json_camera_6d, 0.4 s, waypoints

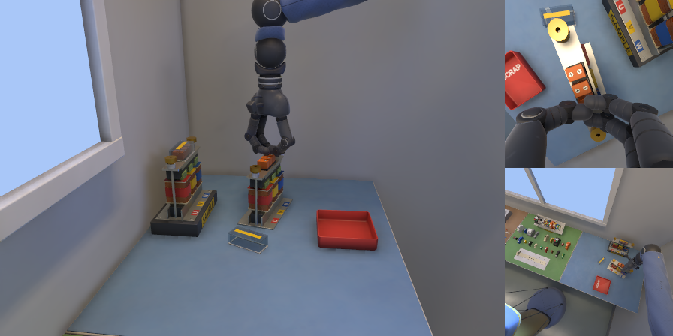R 47 -33 1052, 1 95 33, -73 -21 65, 0, tips 0 -6 152, 15 2 154, -15 2 156. Base. Camera 1322, -1 -94 -34
{"arm": {"position": [0.047, -0.033, 1.052], "rotation": [-0.679, 0.248, -0.691, -0.734, -0.212, 0.645], "gripper": 0.000, "thumb": [0.000, -0.006, 0.152], "index": [0.015, 0.002, 0.154], "middle": [-0.015, 0.002, 0.156]}, "base": [0.000, 0.000, 0.000]}

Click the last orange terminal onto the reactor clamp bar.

{"arm": {"position": [0.048, -0.029, 1.054], "rotation": [-0.677, 0.259, -0.689, -0.735, -0.207, 0.645], "gripper": 0.000, "thumb": [0.000, -0.005, 0.152], "index": [0.015, 0.005, 0.156], "middle": [-0.015, 0.002, 0.155]}, "base": [0.000, 0.000, 0.000]}
